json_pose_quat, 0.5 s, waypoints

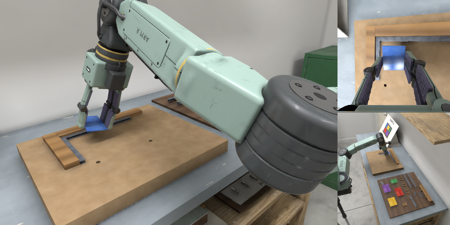R 683 410 88, 28 25 -93, 5 -97 -25, 47. Base. Camera 174 593 313, 73 -57 -39, -62 -78 -3
{"arm": {"position": [0.683, 0.410, 0.088], "rotation": [0.127, -0.981, -0.004, -0.145], "gripper": 0.047}, "base": [0.000, 0.000, 0.000]}

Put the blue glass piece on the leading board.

{"arm": {"position": [0.686, 0.414, 0.082], "rotation": [0.100, -0.988, -0.003, -0.114], "gripper": 0.037}}
